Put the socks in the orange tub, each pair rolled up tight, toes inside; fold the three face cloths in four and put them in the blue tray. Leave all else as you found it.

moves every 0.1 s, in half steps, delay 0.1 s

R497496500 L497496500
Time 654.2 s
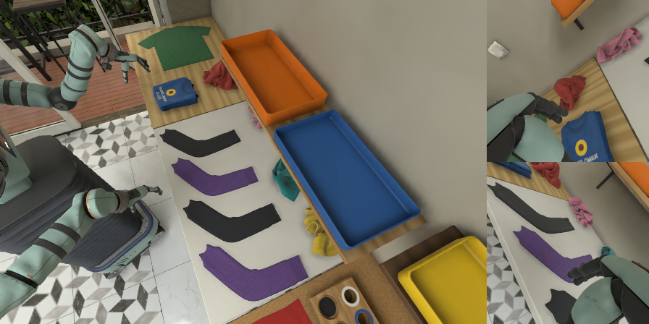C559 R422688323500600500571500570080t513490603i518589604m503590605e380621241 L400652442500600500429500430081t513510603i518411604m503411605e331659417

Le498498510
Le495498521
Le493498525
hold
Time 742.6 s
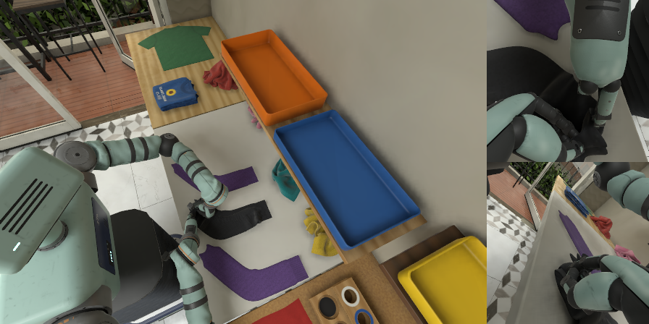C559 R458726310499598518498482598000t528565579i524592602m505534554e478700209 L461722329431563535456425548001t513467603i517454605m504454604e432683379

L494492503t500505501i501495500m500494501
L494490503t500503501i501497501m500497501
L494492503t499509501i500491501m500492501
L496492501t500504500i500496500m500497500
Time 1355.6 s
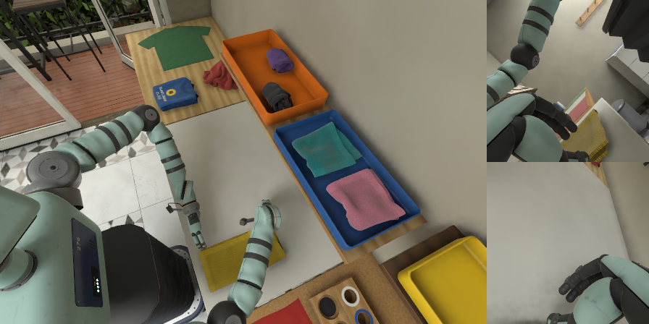C559 R527718321504599486518514597025t512521604i518558605m503558605e496659238 L468717295525581446466559573025t512479605i518442605m504441606e422648383

R498466504518514499500
R499478501
R499490499
hold
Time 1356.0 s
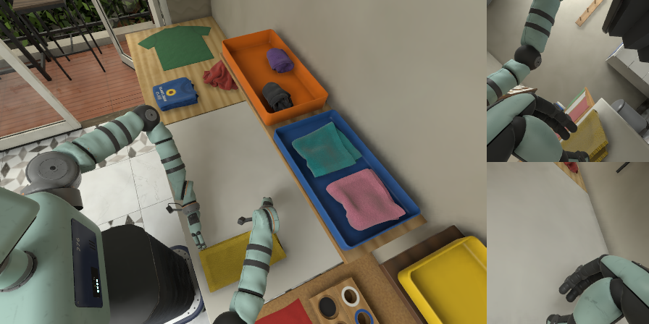C559 R527713323504600495526504597027t512520604i518559605m503559605e498659233 L468717294525581446466559573025t512479605i518442605m504441606e422648383

hold
R501490472503510500500i500501500m500501500 L500484527504492504500t500501500i500499500
R505482444504522502500t501499500 L500470554508484509500t500502500i500498500m500499500
R506478432506524503500m500501500 L501464561510482508500
R506478432506524503500i500501500m500501500 L501466561510482508500t500502500i500498500m500498500
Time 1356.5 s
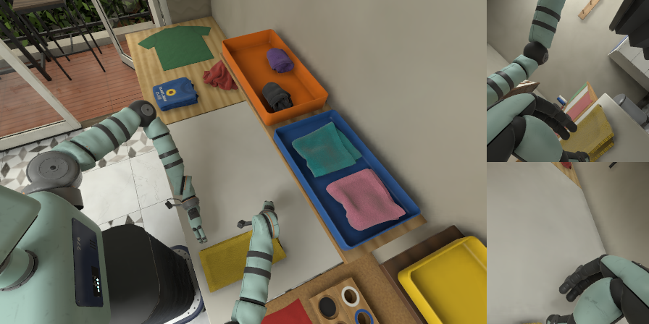C559 R528712317503600496533503594027t512519604i518560605m503560605e500659226 L468714301525583450460556573027t512480605i518441605m504441606e418644386

R507480434506524503500 L503468562508480509500e468448518
R502482436506524503500t500499500i500501500m500501500 L506468560508480509500e470450514
R477488445506524503500 L519474548508480509500
R451496452504524502500i500501500m500501500 L535484536507480510500
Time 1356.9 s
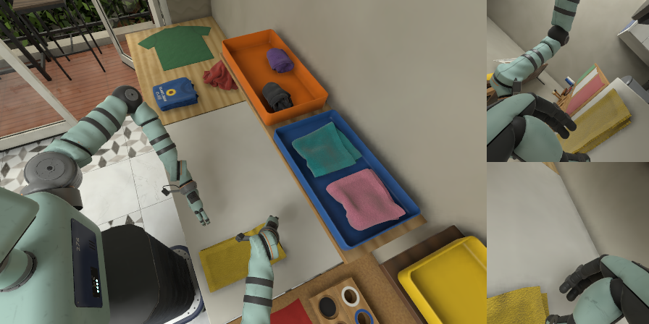C559 R529708303501600501550499587029t513519604i518560605m503560605e501658210 L469708315526588459446548569030t512482605i518439605m504439606e409633391

R440500455504524502500 L543486529505478509500
R438502456504522502500t500499500m500501500 L544484528505478509500t500501500i500499500m500499500
R437502457504522502500 L541486527505478509500
R437500457504524502500t500498500i500501500m500501500 L543486529504478507500e469568501
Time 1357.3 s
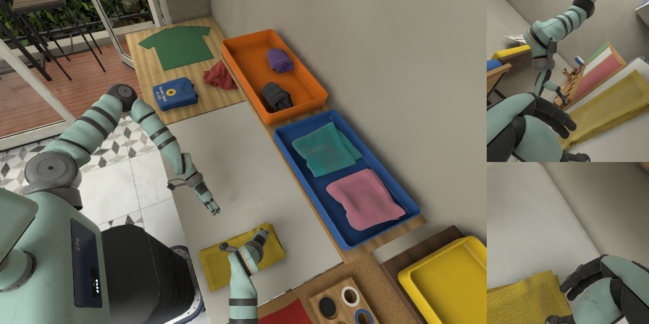C559 R518708293501600505565496576031t513518604i518561605m503561605e499662198 L478705323525591468432540562030t512482605i518439605m504439606e406635392

R437500457503524500500 L541486533504478507500e487546498
R437502457503524500500 L542486532505478509500t501501500
R438502456504524502500 L544486530505476509500
R437502457504522502500t500499500i500501500m500501500 L544484528504476507500t500501500i500499500m500499500
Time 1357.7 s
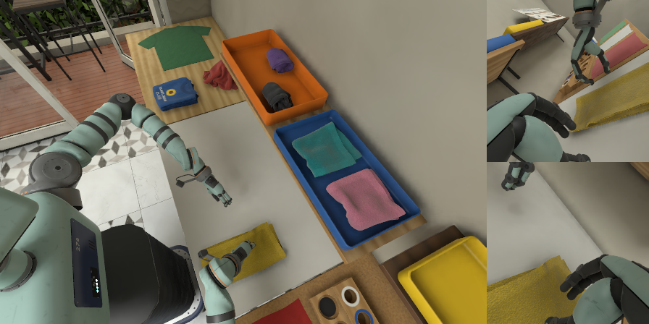C559 R504708284502600508577493563033t513516604i518562605m503562605e494668191 L487703330523594475421533551032t512483605i518438605m504438606e402645392

R435510467503520500500 L544484528504478507500t500501500
R436516477501518499500t500498500i500502500m500502500e471542504 L540484526504480507500
R436520483501518499500i500501500m500501500e468546510 L523490517504486504500
R436520483500518500500i500501500m500501500
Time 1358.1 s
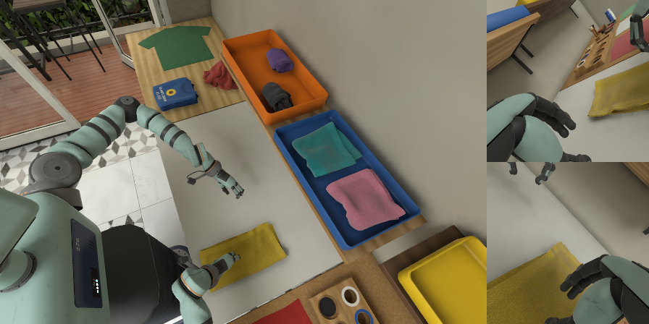C559 R490710277503599511586492550035t513516604i518563605m503563605e488676188 L497700336521596481411527538034t513484605i518437605m504437606e407646390

R434520481500518500500
R440518482501516499500
R462510488501510499500
R486502497500504500500
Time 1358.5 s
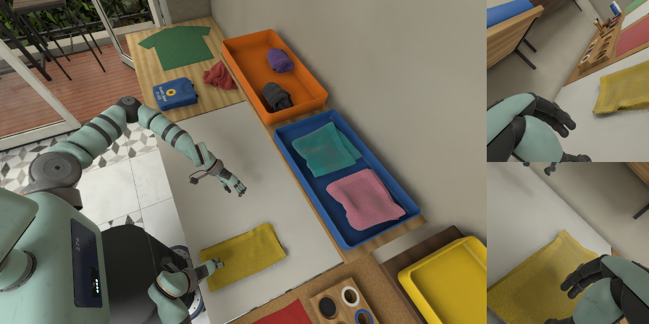C559 R477715274505599512592490538037t513514604i518564605m503564605e477688190 L498700337521596482410526536034t513484605i518437605m504437606e407646390

L500498500
hold
hold
hold
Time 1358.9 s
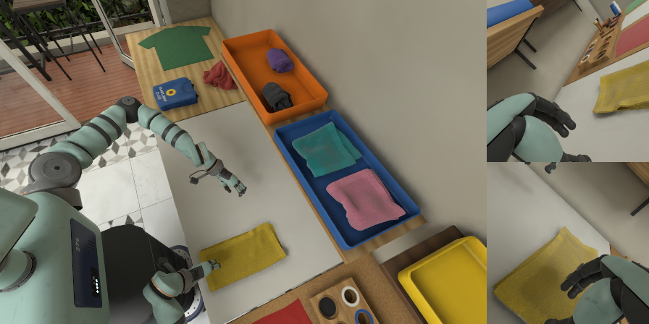C559 R475716273506599512593491536037t513514604i518564605m503564605e475690190 L498700337521596482410526536034t513484605i518437605m504437606e407646390

R499498499
R500500500
hold
R499498499
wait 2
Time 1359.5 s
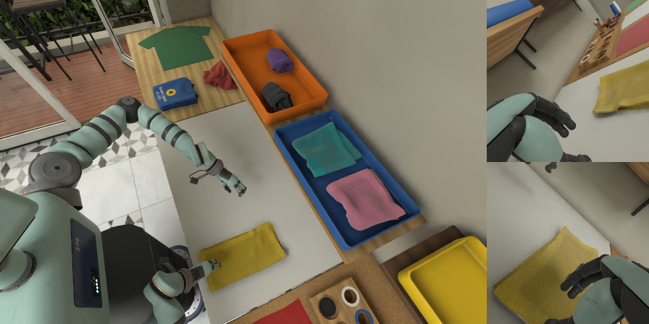C559 R475716273506599512593491536037t513514604i518564605m503564605e475690190 L498700337521596482410526536034t513484605i518437605m504437606e407646390

R500510497t500498501i500502500m500502500
R500524497t500497501i500503500m500503500e510490493
R500528497t500497500i500503500m500503500
R500526497501500499500
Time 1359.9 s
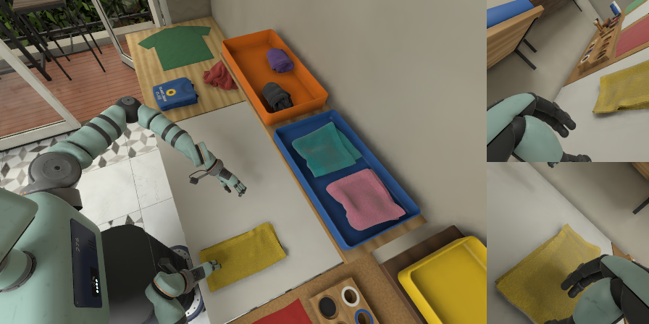C559 R475720273506599512593490536041t512512605i518566605m503566605e476689190 L498700337521596482410526536034t513484605i518437605m504437606e407646390

R499518496
R499510496
R499506499
R500506500
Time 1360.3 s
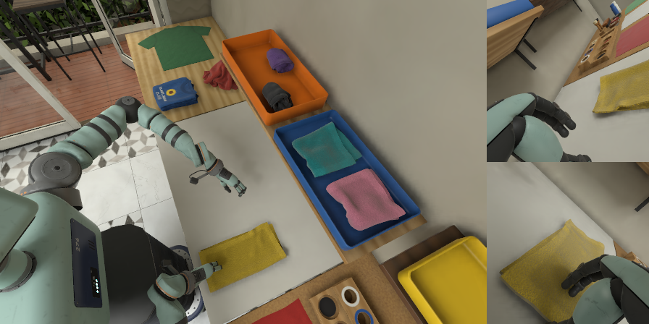C559 R476724273506599512593490536044t512511604i518567605m503568605e476689188 L498700337521596482410526536034t513484605i518437605m504437606e407646390

R500506500
R499506499500500497500t500503500i500498500m500498500
R500504500t501507500i500496500
R503502500500500497500t501513498i499493499m500496499
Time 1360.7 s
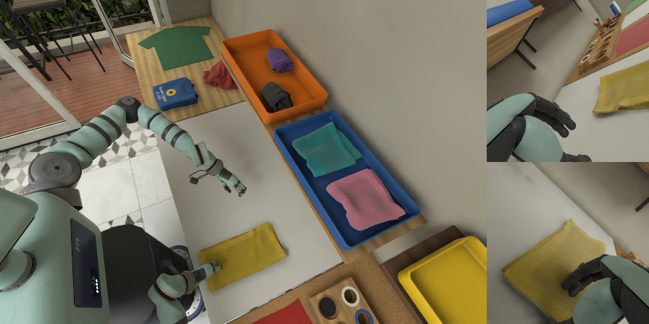C559 R476725273507599512593489536043t512511604i518567605m503567605e476689188 L498700337521596482410526536034t513484605i518437605m504437606e407646390

R504502502502500496500t502520497i499488498m500493499
R504502502t502521495i499486497m500492498
R503500500503500497500t501516496i500488498m500492499
R501500499502500496500t500511497i500490498m500493499
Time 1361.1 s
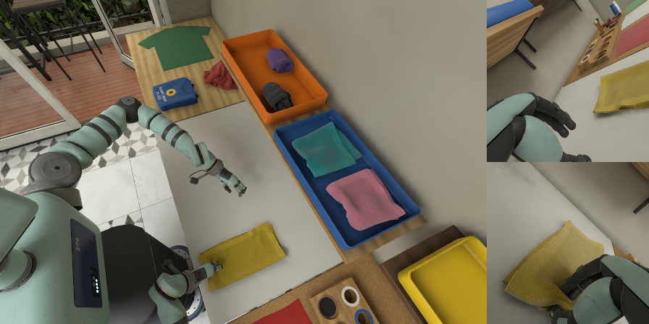C559 R477726273510599513592486536014t514531601i517555603m503560603e476689189 L498700337521596482410526536034t513484605i518437605m504437606e407646390

R501500499502500496500t500507498i500492498m500494500
R503500500502500496500m500495500
R503500500503500494500t501508497i500492498m500495499
R503500500503500494500i500492498m500495499e507494502
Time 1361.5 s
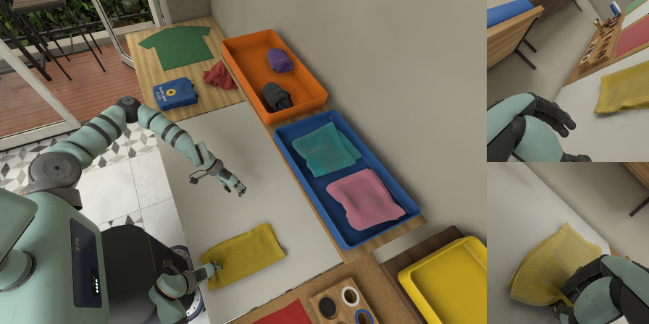C559 R478726274513598514592482536006t514534601i517552603m503554603e476689188 L498700337521596482410526536034t513484605i518437605m504437606e407646390

R503500500503500494500t501510497i500491498m500495500
R503500500503500492500
R503500500503500492500t501511496i499490497m500495499
R503500500502500493500t501512496i499489497m500495499
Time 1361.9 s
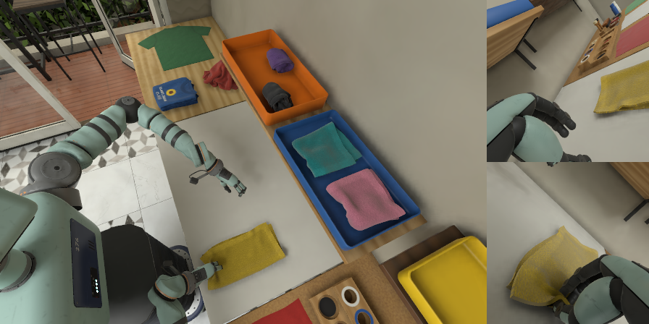C559 R479725274519597517591476535004t514534602i518551604m503552604e477688188 L498700337521596482410526536034t513484605i518437605m504437606e407646390

R503500500502500496500t501513495
Ri500489496m501494499
hold
Rt501510496i500490496m500495498
Rt501511496m500495498
R500500500t501514495i499488496m500494498
